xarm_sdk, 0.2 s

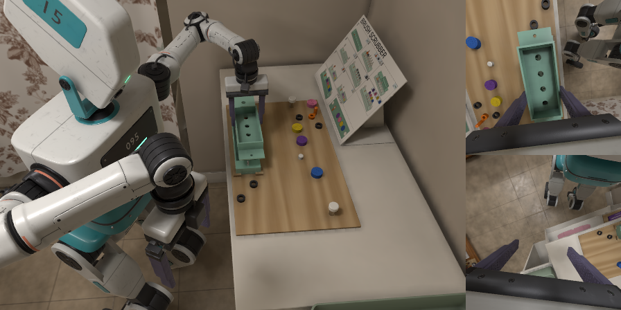R 400 -184 284, 0 0 -100, 0 100 0, 128. L 280 389 106, 1 0 -100, -87 -49 -1, 80. Base. Camera 641 -458 926, -30 61 -73, 91 42 -2
right.set_servo_cartesian([399.9, -183.6, 284.3, 179.9, -0.1, 179.9])
right.set_gripper_position(850)
left.set_servo_cartesian([279.7, 388.6, 105.8, -179.4, 0.0, -60.9])
left.set_gripper_position(529)
base.move(0.0, 0.0, 0.0)

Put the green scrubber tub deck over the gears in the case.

right.set_servo_cartesian([400.2, -183.7, 284.2, 179.9, 0.0, 179.9])
left.set_servo_cartesian([270.7, 386.1, 101.8, -179.8, -0.1, -60.9])
left.set_gripper_position(462)
base.move(-0.1, 0.0, 0.0)
